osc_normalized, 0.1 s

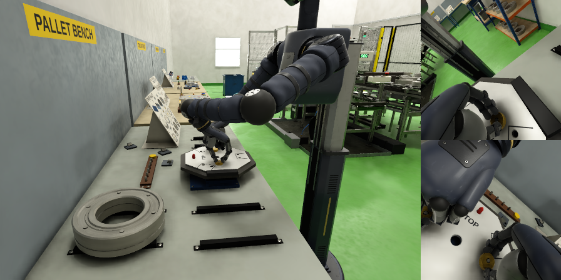R 407 12 79, 0 1 -100, 100 9 0, 19, tips 8 30 123, 25 63 125, 6 65 125, -10 41 57, -21 42 51. L 404 148 84, 1 0 -100, 100 5 1, 11, tips 18 -35 122, 24 -61 124, 5 -62 124, -10 -41 57, -21 -42 51. Base. Camera 496 1029 463, -6 -94 -32, -100 7 0

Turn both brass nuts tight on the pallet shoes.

[0.002, -0.004, 0.001, -0.002, -0.008, -0.146, 0.91, -0.001, -0.010, 0.005, 0.000, 0.000, 0.000, 0.006, 0.011, 0.006, 0.000, 0.000, 0.000, 0.000, 0.000, 0.000, 0.000, 0.000, 0.000, -0.008, -0.004, -0.008, 1.00, -0.006, 0.012, 0.010, -0.001, -0.009, 0.007, 0.000, 0.000, 0.000, 0.000, 0.000, 0.000, 0.000, 0.000, 0.000, 0.000, 0.000, 0.000]
